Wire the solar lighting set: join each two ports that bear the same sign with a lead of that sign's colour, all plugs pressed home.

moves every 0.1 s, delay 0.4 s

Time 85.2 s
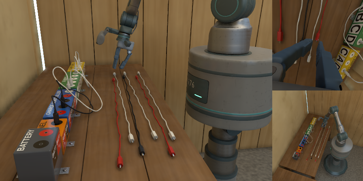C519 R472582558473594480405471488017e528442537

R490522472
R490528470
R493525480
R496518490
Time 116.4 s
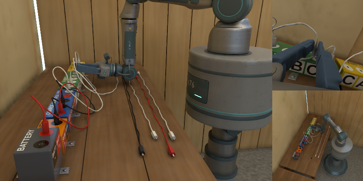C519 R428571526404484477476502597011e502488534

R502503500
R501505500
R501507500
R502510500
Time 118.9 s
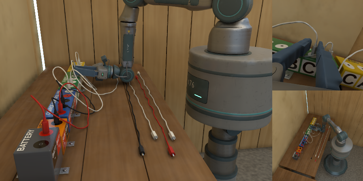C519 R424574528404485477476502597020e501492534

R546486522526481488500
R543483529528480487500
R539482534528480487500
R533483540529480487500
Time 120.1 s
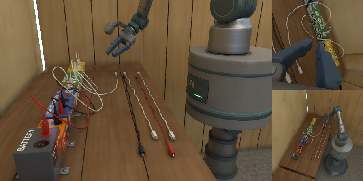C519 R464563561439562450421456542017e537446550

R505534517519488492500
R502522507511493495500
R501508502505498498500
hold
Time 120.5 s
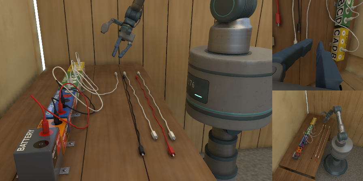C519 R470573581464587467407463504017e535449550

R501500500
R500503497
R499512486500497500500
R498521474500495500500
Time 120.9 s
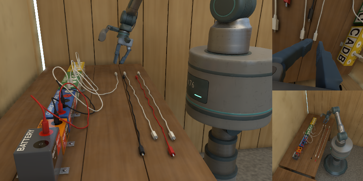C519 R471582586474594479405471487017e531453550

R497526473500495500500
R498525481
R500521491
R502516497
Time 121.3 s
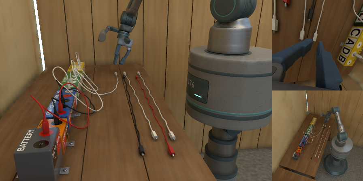C519 R471584584474594479405471486017e530453549

R502512500
R503510500500500500483
R503508500
R503506500
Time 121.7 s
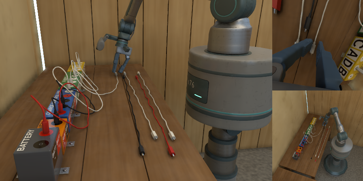C519 R470594576475594478406471482017e525458548

hold
hold
hold
hold
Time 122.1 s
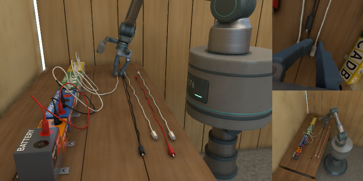C519 R470597576475594478406471482016e525460549

R502498499
R500488499499501500500
R497472497494505503500
R496459495488509506500
R492449493481513509500
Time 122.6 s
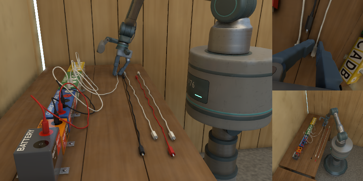C519 R470597576474594478406470481011e525460550

R486445491476515512500
R480444489474517513500
R475446488474517513500
R470448486474517513500
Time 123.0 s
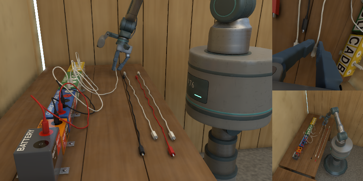C519 R469587575470591473406466490011e528454549

R466451485474516514500
R462456483473516514500
R458462482473516514500
R452472481473517514500
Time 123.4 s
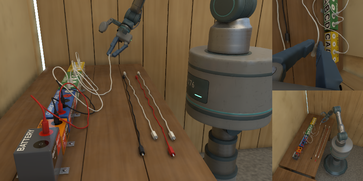C519 R461565571448573455414455525011e535449550

R450484481473516513500
R452504483473516513500
R457522486473516513500
R467539491473517513500
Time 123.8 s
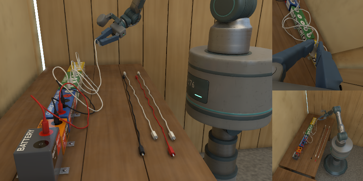C519 R446547565426543448432457560011e534449549

R479548495474517512500
R490547498478514509500
R497538499484510507500
R500522499491506504500
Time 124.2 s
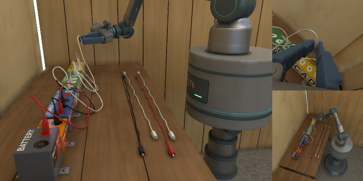C519 R426546558411511456455475586011e522462548

hold
hold
hold
hold
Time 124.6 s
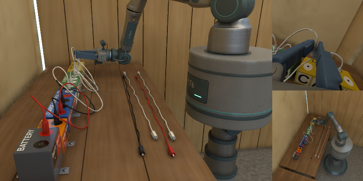C519 R420563557404488474474499596011e512486548

R501510499501500498500
R502519499501500497500
R502520499
R503513500
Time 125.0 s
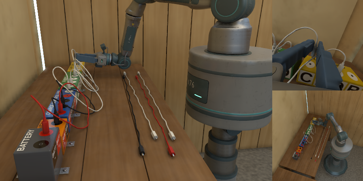C519 R420565557404486477476502597011e511489548

R509508500
R515506502
R509506508
R495505512
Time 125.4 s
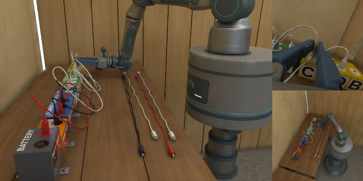C519 R420571557403489476476501597011e511492548

R483503507
R479503498
R487501485
R497498487
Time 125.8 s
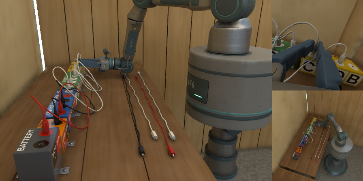C519 R423573559404488477476501597011e512494550

R502498494
hold
hold
R501500499
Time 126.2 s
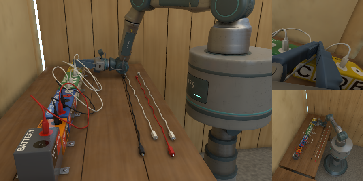C519 R416574558404489476476501597000e510496547

hold
hold
hold
hold
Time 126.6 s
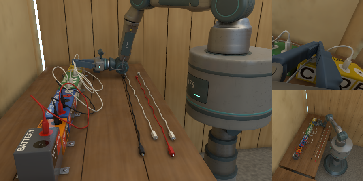C519 R416573557403489477476501597000e510495547

hold
hold
R501492499502498490517
R501483499504496480500
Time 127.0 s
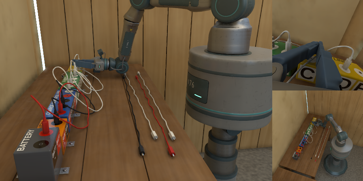C519 R416573557403489477476501597000e509495547

R504473500507495473500
R507475500508495469500
R510475501509495466500
R514476502510496466500
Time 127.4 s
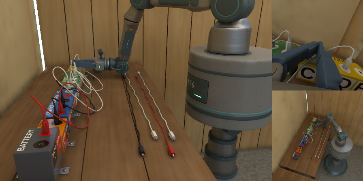C519 R416573556403494476475502597000e510492547

R519477505511498468500
R522480506511499471500
R521485506510500477500
R518491506508501483500
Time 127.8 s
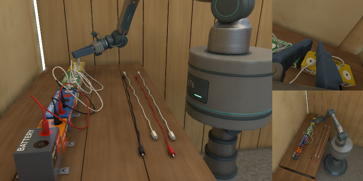C519 R418563557411535470470503595017e516462542

R511496503504500490500
hold
hold
R501501498500500500500
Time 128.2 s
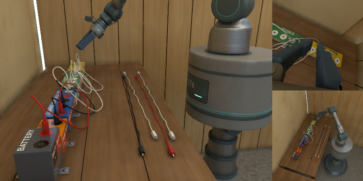C519 R426555559433570477469501595017e523443533

hold
R501500498501499501505
R500500496504490504500
R498499493507481507500
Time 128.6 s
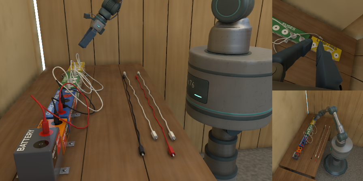C519 R428554560439577480469500595017e524441531

R496499492510473509500
R494499491512470511500
R495500490513468512500
R495499491513468513500
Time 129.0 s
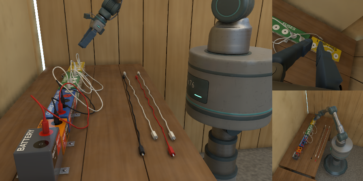C519 R428554559438576479465498594017e524441531

R496500491512468513500
R496501491512469513500
R496502491512469513500
R496501491512468514500
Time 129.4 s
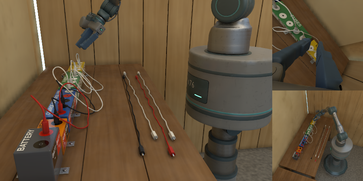C519 R426553556439572465433477570022e522446534

R496502492512468514500
R497503492512469514500
R497504492512469514500
R497504493512469514500
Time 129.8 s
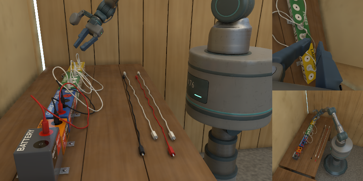C519 R424553553446568451416454529022e519453537

R496504493512469514500
R497505493512469514500
R497506494512469514500
R498506495512469513500
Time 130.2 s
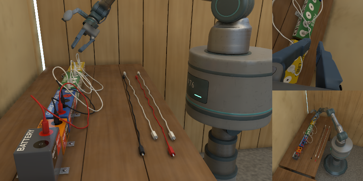C519 R422555550457568441425437482022e514462539

R498506495512469513500
R498507495512468514500
R498508496512468514500
R498508496512469513500
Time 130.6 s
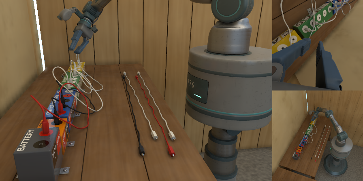C519 R420557548471571436455431443022e509471539

R498507496511469513500
R498508497511468513500
R498508498512468513500
R498508498512468512500
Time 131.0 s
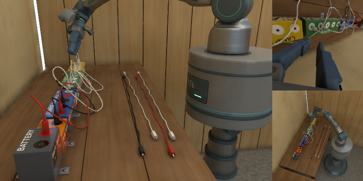C519 R418559546485578439500439421022e505481536

R499508497511468512500
R499510497511467511500
R499508498511467511500
R499508499511467511500
